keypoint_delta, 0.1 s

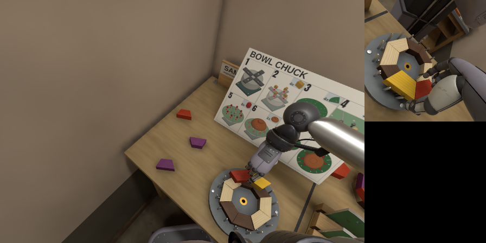R 217 497 172, 6 100 4, -75 7 -66, 35, tips 13 7 105, 12 72 106, 5 38 57, -8 34 51. Base. Head -6 54. Camera 1446, 0 81 58, 100 0 0

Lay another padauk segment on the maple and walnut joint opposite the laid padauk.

R472487542514499480486499509t500499500i500501500m500499504r500499503 B500500500 E500500
